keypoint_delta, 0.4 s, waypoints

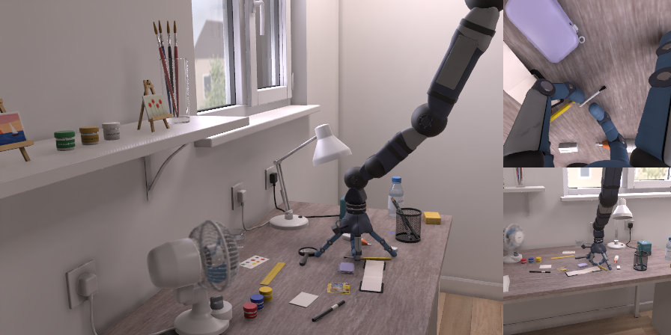R 299 600 1463, 0 100 -1, 6 1 100, 14, tips 0 -15 132, 115 0 129, 0 15 132, -114 0 129. Base. Camera 599, -1 20 98, 100 3 0

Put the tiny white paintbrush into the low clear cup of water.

R500500499502501506501500496t500503500m501497500r500500500 B501500500
